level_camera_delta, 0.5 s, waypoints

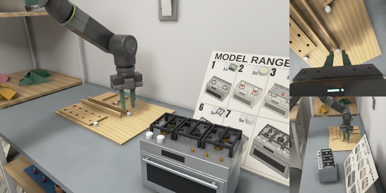R -77 339 798, 0 100 0, 93 0 37, 26. Base. Camera 393, -1 36 93, 100 4 0

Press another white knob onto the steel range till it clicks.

R500518500500471500500 B500500500
